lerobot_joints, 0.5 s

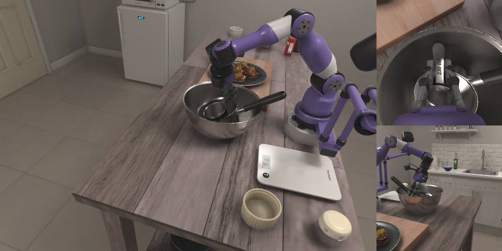R joints -28 37 82 75 75 -108, 287 36 113, -24 -42 -87, -90 43 4, 17. Camera 211 796 540, 22 -76 -61, -95 -31 5
{"j1.pos": -28.1, "j2.pos": 37.0, "j3.pos": 82.1, "j4.pos": 75.2, "j5.pos": 74.5, "j6.pos": -108.4, "grip.pos": 21}

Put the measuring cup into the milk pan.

{"j1.pos": -28.0, "j2.pos": 37.1, "j3.pos": 82.2, "j4.pos": 74.1, "j5.pos": 74.4, "j6.pos": -107.5, "grip.pos": 54}
